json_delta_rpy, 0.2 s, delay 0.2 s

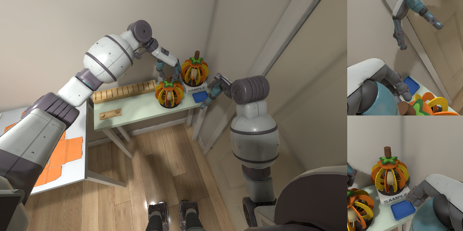R 537 -196 212, 12 46 -88, 88 -46 -12, 119, tips 21 -14 152, 30 130 154, 6 130 155. L 686 -15 201, 0 0 -100, 11 99 0, 29, tips 21 -33 153, 34 -83 154, 8 -83 154. Base. Camera 115 -4 758, 51 -3 -86, -6 -100 0

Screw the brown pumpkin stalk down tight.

{"left": {"position": {"x": 0.3, "y": -1.2, "z": 0.8}, "rotation": {"roll": -0.1, "pitch": -0.3, "yaw": 18.6}, "middle": {"middle_x": 1.0, "middle_y": -1.3, "middle_z": 1.1}}}
